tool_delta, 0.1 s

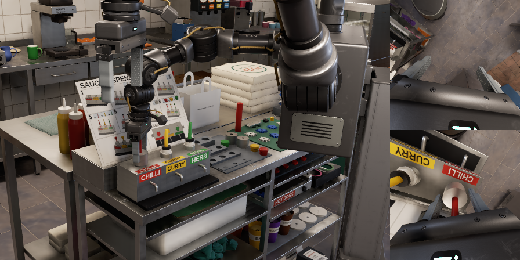R -160 606 1406, 0 100 0, -22 0 -98, 62. L -124 223 825, 0 100 0, -30 0 -95, 110. Base. Camera 746, 1 34 94, 100 -3 0

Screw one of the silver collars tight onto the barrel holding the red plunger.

R501500500500500485500 L500500500 B500500500
